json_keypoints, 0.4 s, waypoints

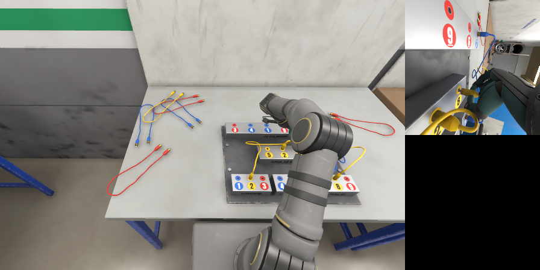R 443 -227 70, -67 -20 -71, 25 -97 3, 2, tips 12 28 90, 16 48 92, 5 37 53. Base. Head 0 50. Camera 16 159 651, 64 0 -77, 0 -100 0
{"arm": {"points": [523.4, -203.6, 155.7, 440.1, -216.5, 69.6, 445.6, -238.0, 70.3], "thumb": [12.2, 27.9, 89.7], "index": [15.8, 47.8, 91.8], "middle": [5.3, 37.5, 52.6]}, "base": [0.0, 0.0, 0.000], "head": [0.001, 0.873]}

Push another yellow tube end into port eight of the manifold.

{"arm": {"points": [522.1, -201.6, 146.7, 438.1, -215.5, 61.5, 443.2, -234.9, 62.1], "thumb": [16.8, 45.9, 79.4], "index": [18.9, 29.7, 79.3], "middle": [5.2, 37.5, 53.4]}, "base": [-0.1, -0.1, 0.000]}
